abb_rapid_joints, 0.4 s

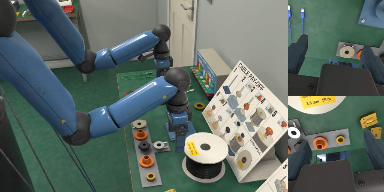R joints -9 15 98 0 -114 9, 511 -145 982, 0 0 -100, 0 -100 0, 94. L joints 1 18 94 0 -112 -1, 536 226 982, 0 0 -100, 0 -100 0, 94. Torso joints 788. Base. Camera 325 -858 1630, 10 83 -54, 99 -14 -4
T_ROB_R: MoveAbsJ [-9.3,15.2,98.5,0.0,-113.7,9.3], vmax, fine, tool0;
T_ROB_R: g_MoveTo 94.0;
T_ROB_L: MoveAbsJ [1.3,18.2,94.1,0.0,-112.3,-1.3], vmax, fine, tool0;
T_ROB_L: g_MoveTo 94.0;
Set_torso [787.5];
Set_base [0.0,0.0,0.0];

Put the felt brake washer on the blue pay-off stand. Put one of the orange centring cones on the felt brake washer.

T_ROB_R: MoveAbsJ [-10.0,12.6,100.9,0.1,-111.3,8.8], vmax, fine, tool0;
T_ROB_L: MoveAbsJ [1.3,15.5,96.8,0.7,-110.1,-2.4], vmax, fine, tool0;
